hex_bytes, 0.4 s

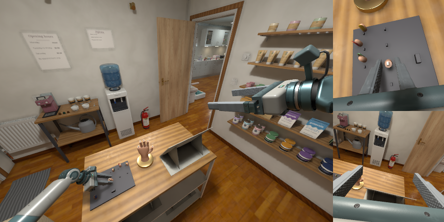R 211 170 369, -46 41 79, 83 -12 54, 128. L -391 804 412, 44 82 35, 51 9 -86, 32. Base. Camera 840, 0 52 86, 100 0 0

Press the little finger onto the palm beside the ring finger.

8008008008008008000008467F07B4800800800FFF800800800
